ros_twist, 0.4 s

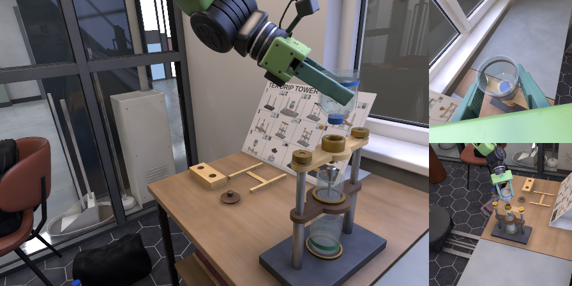R 1030 -213 343, 47 -70 -54, -83 -56 0, 55. Base. Camera 625 -455 445, 49 79 -37, 83 -55 -8

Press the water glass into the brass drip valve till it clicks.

twist: {linear: {x: 0.001, y: -0.001, z: -0.009}, angular: {x: 0.00, y: 0.01, z: 0.00}}
gripper: {position: 0.045}
cmd_vel: {linear: {x: 0.000, y: 0.000}, angular: {z: 0.000}}
